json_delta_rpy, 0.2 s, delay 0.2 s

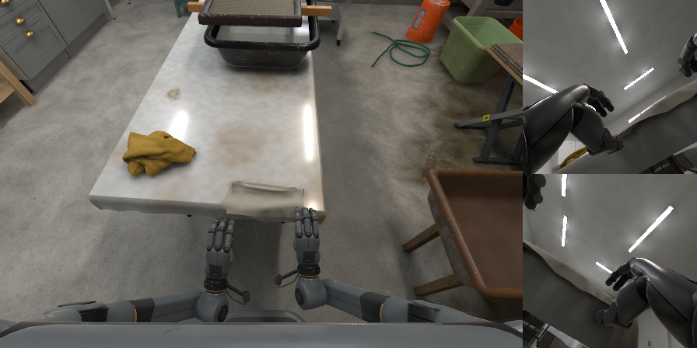R 436 -117 713, 99 3 -11, 11 0 99, 50, tips 17 13 124, 27 80 125, 6 80 124, -15 79 121. L 394 96 719, 99 -11 -11, -11 0 -99, 50, tips 17 -13 123, 27 -80 124, 6 -80 124, -16 -80 121. Base. Head 0 55. Camera 122 0 1395, 57 0 -82, 0 -100 0

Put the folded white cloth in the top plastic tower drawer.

{"right": {"position": {"x": 0.5, "y": -0.1, "z": 3.8}, "grip": 0.37, "thumb": {"thumb_x": -0.1, "thumb_y": 2.4, "thumb_z": 0.1}, "index": {"index_x": -0.4, "index_y": -3.8, "index_z": 0.0}, "middle": {"middle_x": 0.0, "middle_y": -3.9, "middle_z": 0.0}, "ring": {"ring_x": 1.4, "ring_y": -4.8, "ring_z": 0.0}}}
